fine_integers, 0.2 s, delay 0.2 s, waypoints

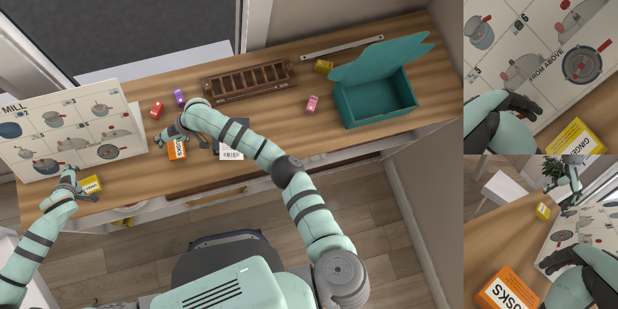R 516 97 76, 0 0 -100, 0 100 0, 77, tips 13 -5 104, 18 84 105, 3 84 105. L 442 403 73, 0 0 -100, -97 -23 0, 74, tips 13 4 105, 18 -83 105, 4 -82 105. Base. Camera 175 -24 1172, 24 -5 -97, -18 -98 0
51561,9661,7565,25,31373,-20,7686,1274,-530,10432,1776,8398,10528,345,8434,10521,44169,40342,7286,24652,-19404,-4,7397,1274,410,10453,1776,-8270,10504,356,-8224,10520,0,0,0

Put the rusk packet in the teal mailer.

51556,9691,7101,35,31419,-6,7739,1266,-541,10428,1783,8405,10526,339,8467,10526,44025,40283,6942,24655,-19405,-6,7412,1292,435,10418,1770,-8275,10501,354,-8241,10520,29,2,2
